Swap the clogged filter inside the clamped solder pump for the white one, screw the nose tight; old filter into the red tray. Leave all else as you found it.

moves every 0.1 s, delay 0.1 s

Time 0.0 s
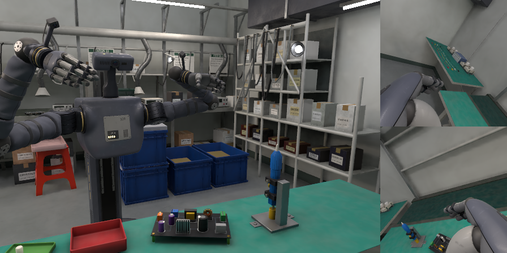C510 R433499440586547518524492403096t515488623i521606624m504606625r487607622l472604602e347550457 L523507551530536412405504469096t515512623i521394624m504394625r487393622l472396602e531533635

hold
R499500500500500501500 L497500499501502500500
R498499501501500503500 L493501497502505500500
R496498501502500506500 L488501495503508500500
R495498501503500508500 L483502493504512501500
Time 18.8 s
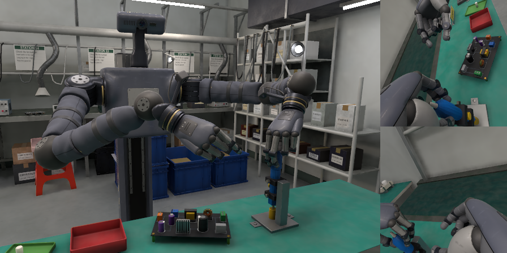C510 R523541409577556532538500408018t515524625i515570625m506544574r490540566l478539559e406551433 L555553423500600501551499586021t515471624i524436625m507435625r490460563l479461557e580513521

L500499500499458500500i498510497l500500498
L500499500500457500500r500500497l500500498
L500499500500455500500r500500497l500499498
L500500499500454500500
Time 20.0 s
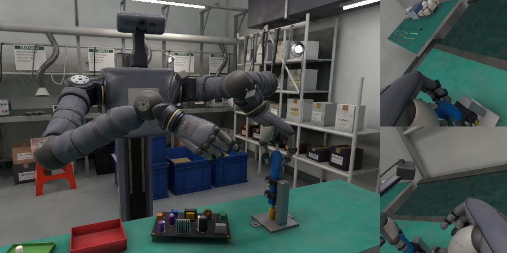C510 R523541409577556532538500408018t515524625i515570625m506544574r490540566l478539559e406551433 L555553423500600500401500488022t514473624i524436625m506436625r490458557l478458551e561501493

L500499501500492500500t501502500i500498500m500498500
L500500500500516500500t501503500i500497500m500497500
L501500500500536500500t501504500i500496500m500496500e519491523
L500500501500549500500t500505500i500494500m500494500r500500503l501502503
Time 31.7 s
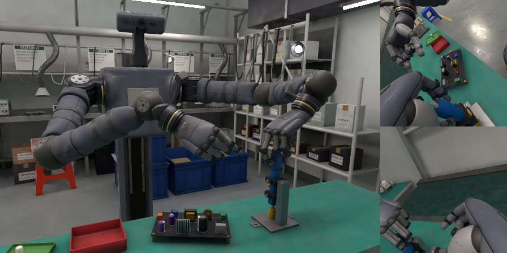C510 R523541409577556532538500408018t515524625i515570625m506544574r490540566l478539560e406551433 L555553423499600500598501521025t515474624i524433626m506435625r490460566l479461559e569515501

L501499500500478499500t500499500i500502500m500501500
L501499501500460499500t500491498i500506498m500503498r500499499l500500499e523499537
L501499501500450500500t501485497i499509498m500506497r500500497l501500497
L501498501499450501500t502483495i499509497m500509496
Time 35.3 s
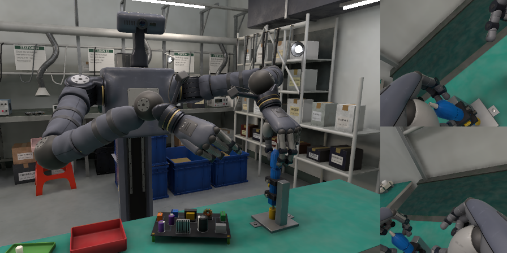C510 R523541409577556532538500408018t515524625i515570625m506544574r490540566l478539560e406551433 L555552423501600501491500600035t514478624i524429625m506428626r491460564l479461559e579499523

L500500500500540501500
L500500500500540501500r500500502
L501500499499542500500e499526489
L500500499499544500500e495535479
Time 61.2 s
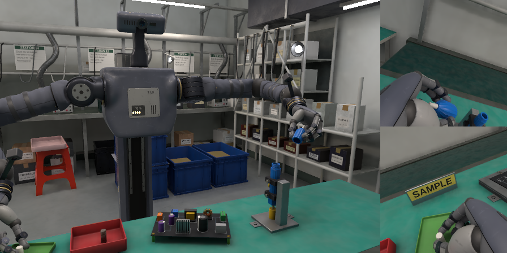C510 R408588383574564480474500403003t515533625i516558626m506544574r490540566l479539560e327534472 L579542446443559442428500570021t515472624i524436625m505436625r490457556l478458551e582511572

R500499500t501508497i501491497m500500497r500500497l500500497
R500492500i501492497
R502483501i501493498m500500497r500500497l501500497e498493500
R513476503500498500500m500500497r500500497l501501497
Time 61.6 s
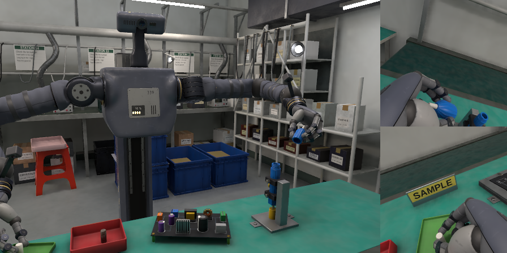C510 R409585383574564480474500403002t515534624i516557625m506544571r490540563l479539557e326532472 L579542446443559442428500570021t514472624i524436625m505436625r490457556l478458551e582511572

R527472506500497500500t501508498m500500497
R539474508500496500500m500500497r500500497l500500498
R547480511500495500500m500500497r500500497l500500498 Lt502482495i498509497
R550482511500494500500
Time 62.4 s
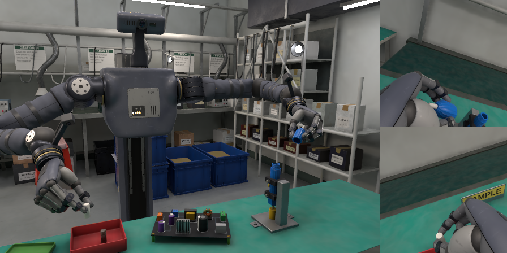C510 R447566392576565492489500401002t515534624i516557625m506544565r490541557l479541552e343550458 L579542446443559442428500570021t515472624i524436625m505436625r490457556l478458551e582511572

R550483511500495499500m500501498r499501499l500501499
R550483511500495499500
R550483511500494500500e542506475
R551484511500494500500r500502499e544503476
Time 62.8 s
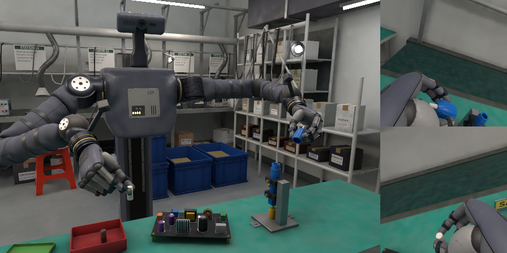C510 R470559396577564499498500400002t515534624i516557625m506545563r490542556l478542551e361557447 L579542446443559442428500570021t515472624i524436625m505436625r490457556l478458551e582511572

R551485511500495500500
R551486512500495500500
R551486512500494500500
R551487511500494500500
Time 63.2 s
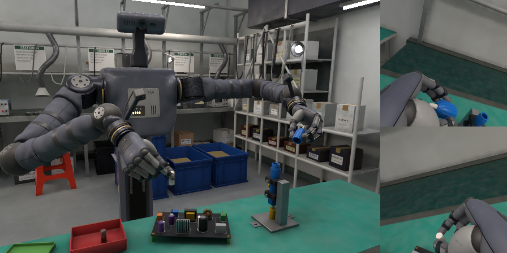C510 R493552402576565505507500400002t515534624i516557625m506545563r490543555l478542551e383557438 L579542446443559442428500570021t515472624i524436625m505436625r490457556l478458551e582511572

R551489511500495500500
R552490512500495499500
R552491512500494499500
R552492512500494500500e547492500
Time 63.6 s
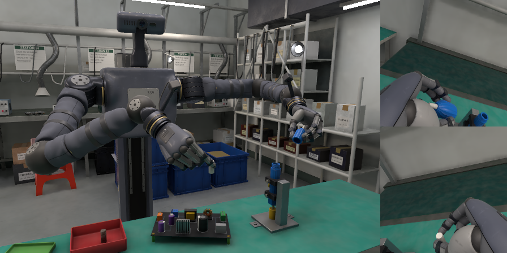C510 R516548407576564512515500401002t515534624i516557625m506545563r490543555l478542551e404554435 L579542446443559442428500570021t515472624i524436625m505436625r490457556l478458551e582511572

R552493512500495500500e545485499
R552494513500495500500e538472494
R552495512499494499500e534463492
R550496510499495499500e534462496
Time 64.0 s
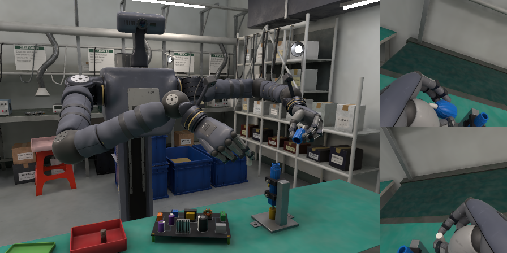C510 R540545412574564519524500403002t515534624i516557625m506545563r490543555l478542551e422543433 L579542446443559442428500570021t515472624i524436625m505436625r490457556l478458551e582511572

R545498509500495500500e535471503
R534499507500496500500e530486508
R523500505
R511499502500499499500
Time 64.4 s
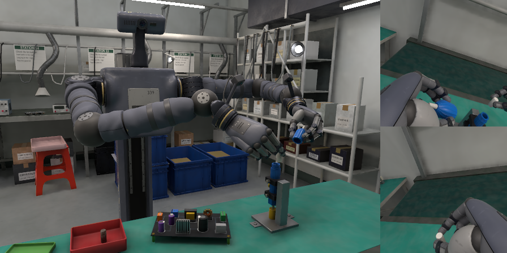C510 R556545416573565522530500405002t515534624i516557625m506545563r490543555l478542551e435535435 L579542446443559442428500570021t515472624i524436625m505436625r490457556l478458551e582511572

Lt503482495
hold
hold
R498500507 Lt501487497i499508498m501505499
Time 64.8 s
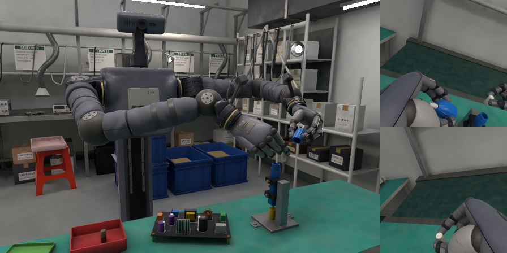C510 R556545416573564523530499405002t515534624i516557625m506545563r490543555l478542551e435534435 L579542446443559442428500570021t516472625i524436625m505436625r490457556l478458551e582511572

R496501513 Lt501488497
R495503515
R495504513 Lm500505498
R497506508
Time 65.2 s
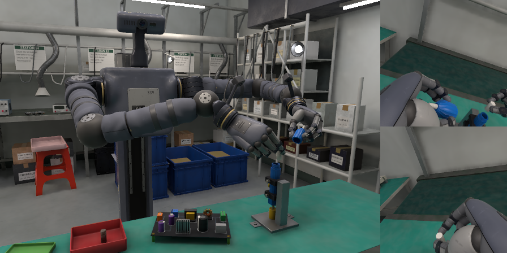C510 R555546422573564523530499405002t515534624i516557625m506545563r490543555l478542551e434537435 L579542446443559442428500570021t516472625i524436625m506436626r490457556l478458551e582511572

R499507504
R500505502
hold
hold
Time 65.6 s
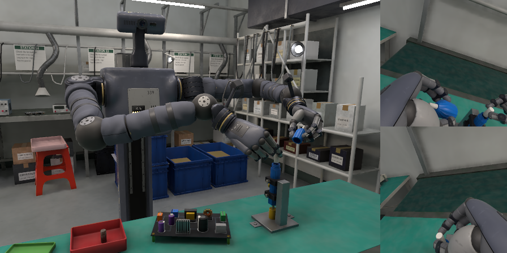C510 R555548423573564523530499405002t515534624i516557625m506545563r490543555l478542551e433538435 L579542446443559442428500570021t516472625i524436625m506436625r490457556l478458551e582511572

hold
R499500499
R499501499
R499503500
R499504500
R499505500
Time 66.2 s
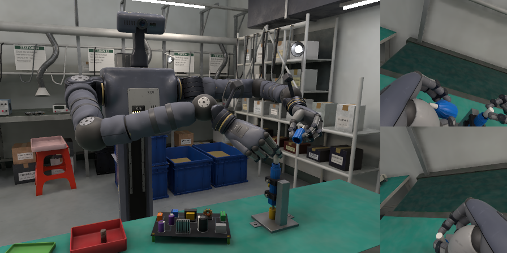C510 R554549423573564523530499405002t515534624i516557625m506545563r490543555l478542551e433539435 L579542446443559442428500570021t516472625i524436625m506436625r490457556l478458551e582511572

R500505500
hold
hold
hold
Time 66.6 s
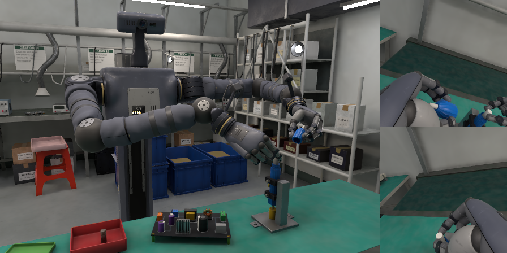C510 R554550423573564523530499405002t515534624i516557625m506545563r490543555l478542551e433539436 L579542446443559442428500570021t516472625i524436625m506436625r490457556l478458551e582511572

R499503500t501512496i502489496
R499506500t501514496i502488496
R500507500
R500506500i502487496
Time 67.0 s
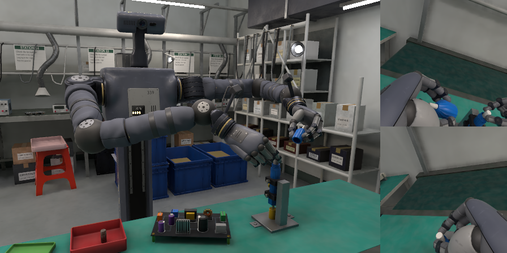C510 R554552423573564523530499405002t516535624i516557625m506545563r490543555l478542551e432540436 L579542446443559442428500570021t516472625i524436625m506436625r490457556l478458551e582511572

Ri502487495
hold
hold
R500501499t500507498i501493498
R500499499t500501500i500500501
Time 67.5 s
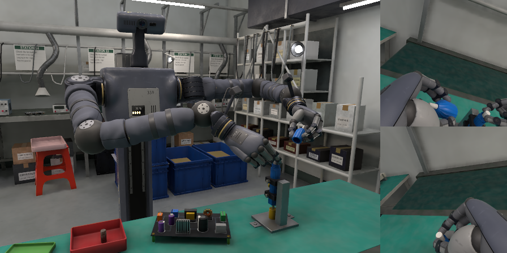C510 R554552423573564523530499405002t516535624i516557625m506545563r490543555l478542551e432540436 L579542446443559442428500570021t516472625i524436625m506436625r490457556l478458551e582511572

R500497500t500499500i500502500
R500493500t500497500i500503500
R501489500t500496499i500503499
R500488501t500497500 Lt500488497i499507498
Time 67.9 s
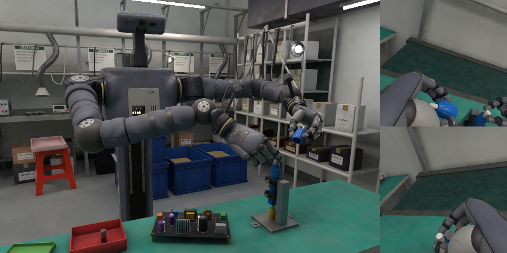C510 R554550422573564523530500405006t516532624i516560626m506545563r490543555l478542551e433539436 L579542446443559442428500570021t516472625i524436625m506436625r490457556l478458551e582511572

R500493501t500499500i499503500m500499503r500498502l500499502
Rm500499504r500499503l500499503
Rm500499507r500498507l501498506
Rm500500504r500500505l500499504
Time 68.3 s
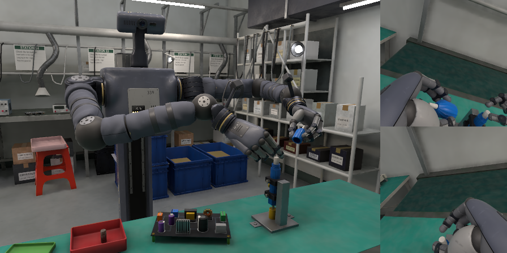C510 R554548423573564523530500405008t516531624i515564626m506544567r490541559l478541554e433538435 L579542446443559442428500570021t516472625i524436625m506436625r490457556l478458551e582511572

Rt499504500i500495500m500499507r500499507l501498506
hold
Rt500504500i501494500m500500504
Rt500504500i501494500
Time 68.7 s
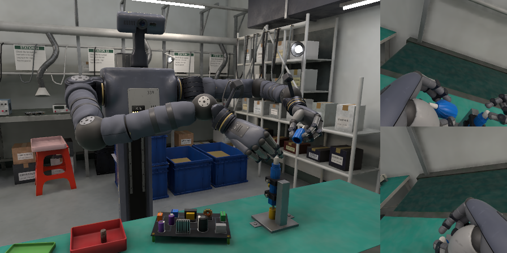C510 R554548423573564523530499405002t515534624i516559626m506543574r490540566l479539560e433538435 L579542446443559442428500570021t516472625i524436625m506436625r490457556l478458551e582511572

Rt500504500i501494500
Rt500504500i501494500
Rt500504500i501495499
Rt500504500
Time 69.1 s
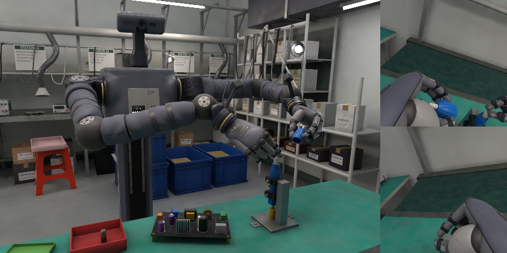C510 R554548423573564523530500405000t515539624i517552626m506544574r490540566l479539560e433538435 L579542446443559442428500570021t516472625i524436625m506436625r490457556l478458551e582511572

Rt500504500
R499501500t500502499i500497499
Rt500504498i500494498m500500498r500500498l500501498
R500502500m500500497r500500497l501500497
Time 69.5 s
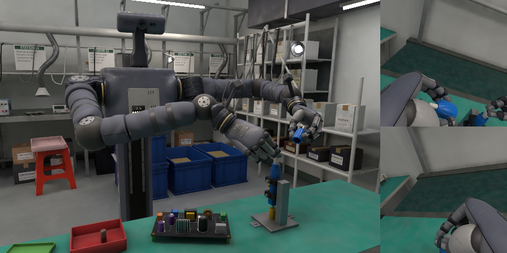C510 R554548423573564523530500405000t515540624i517552625m506544574r490541566l479539560e433538435 L579542446443559442428500570021t516472625i524436625m506436625r490457556l478458551e582511572

R500502500t500504499m500500497r500500497l501500497
R500502500i501495499m500500497r500500497l500500498
R499503499m500500497r500501498l500501498
R499505499r500501498
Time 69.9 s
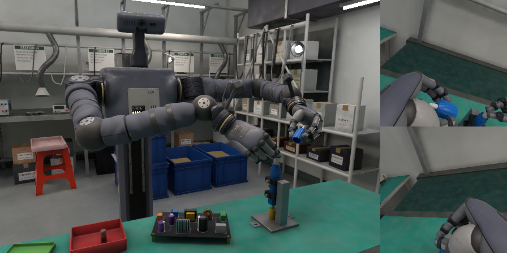C510 R554549423573564523530499405000t515540624i517551625m506544570r490541562l479539556e433538435 L579542446443559442428500570021t516472625i524436625m506436625r490457556l478458551e582511572

R500506500t501513496i502487495
R500508500t502522490i504478489m500500499r500500498l500501499
R500509499t502528487i505472485m500500497r500501497l500501498
R500510499
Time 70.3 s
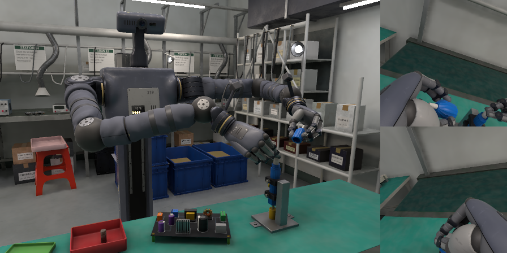C510 R554549423574563523531499405000t517541624i517550625m506544568r490541560l478540554e433539436 L579541447443559442428500570021t516472625i524436625m506436625r490457556l478458551e582511572

Rm500500497r500501497l500501498
Rm500500497l500501498
Ri505472485m500501498r499501498
R500508499m500501498l500500498
R500501499l500500499
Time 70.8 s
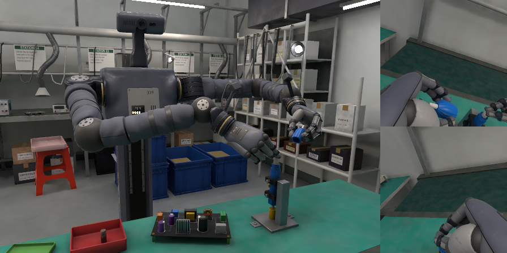C510 R554549423574563523531499405000t517541624i517550625m506544564r490543557l478542552e432539436 L579541447443559442428500570021t516472625i524436625m506436625r490457556l478458551e582511572

R498494498
R487487493501499500500
R473483487501498498500t503526488i505473486 L499499500500501499500
R461486482501497496500t502516493i503483492m500499502r500499502l501500501 L496498498501502497500
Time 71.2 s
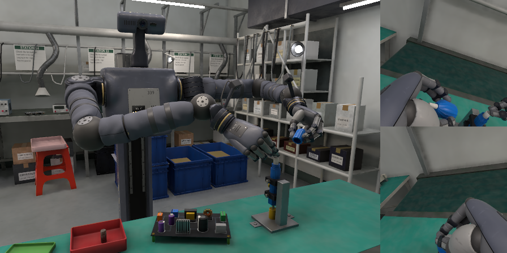C510 R550546421573563524531500405000t515542624i517550625m506545563r490543556l478542551e427537432 L580542446443559442429500570021t516472625i524436625m506436625r490457556l478458551e582511572

R454492479502496496500t501497499i500503499m500499506r501496504l500499503e453507488 L494498495502504495500
R454495479502496496500t500484500i498517500m500497509r500498508l501497506 L493497491503507492500
R459496481502496496500t500484501i498518500m500499508r500499507l501498507 L491497489504509490500
R469496485501497497500m500500503r500500505 L489496489504511489500e504496483
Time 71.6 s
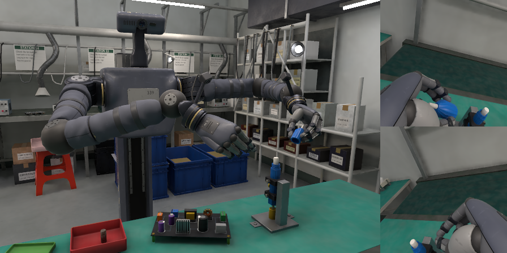C510 R531542412576558529536500407001t515534624i516558625m506542570r490540562l478539555e407539428 L577541444445566449435504576021t516472625i524436625m506436625r490457556l478458551e583509567

R479497490501498498500m500500502 L488496488504511488500e504498480
R490499496m500501502r500500501l500500501 L488497488504511487500e503495479
R497500499t500499500r500500501 L489497488504511487500
L489497488505511488500
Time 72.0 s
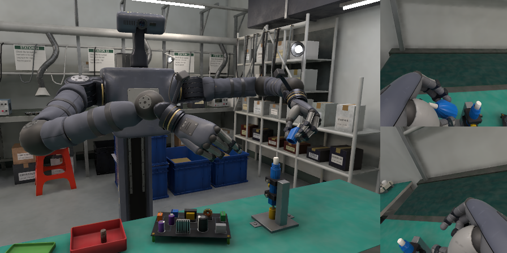C510 R523541409577556532538500408016t515525625i515569625m507543573r490540565l479539559e401539428 L572540439451579463450510586021t516472625i524436625m506436625r490457556l478458551e585507558

L488497488505511488500
L487498487504511487500
R500500500 L487499487504511487500
L488500488505511488500
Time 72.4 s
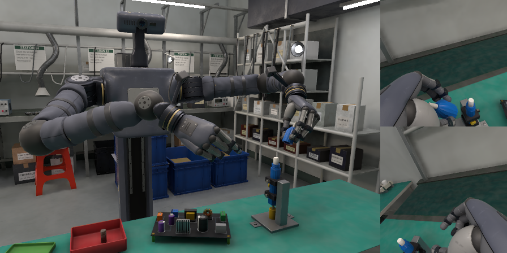C510 R523541409576556532538500408016t515525625i515569625m507544574r490540566l479539559e401539428 L567540434462589476468511594021t516472625i524436625m506436625r490457556l478458551e585504548

L488500488505512488500
L487501488504511488500
L487502488504511488500
L487504488505511487500e494488475
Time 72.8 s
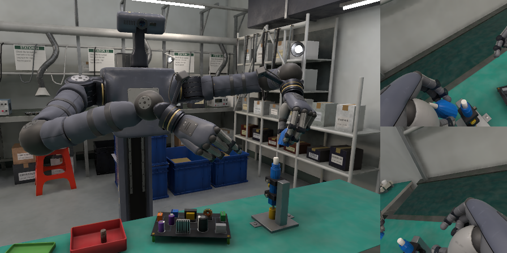C510 R523541409576556532538500408016t515525625i515569625m507544574r490540566l479539559e401539428 L562540429476596488487509599021t516472625i524436625m506436625r490457556l478458551e583501537

L487504488505511487500
L488505489504510488500
L489506491503510490500
L492505493503508492500
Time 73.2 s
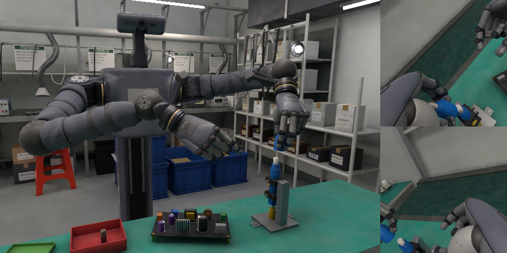C510 R523541409576556532538500408016t515525625i515569625m507544574r490540566l479539559e401539428 L557543425494600497504503600021t516472625i524436625m506436625r490457556l478458551e580497527

L494503495502505495500t502488497m500506497
hold
L499501500500500499500
hold
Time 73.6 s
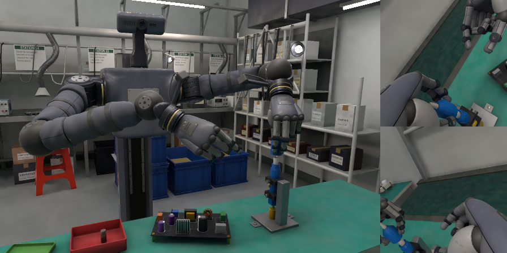C510 R523541409576556532538500408016t515525625i515569625m507544574r490540566l479539559e401539428 L555544423500600500511500599021t517472625i524436625m506436625r490457556l478458551e579496524

hold
L500508500
L501517501
L501517501501500501500t499487497
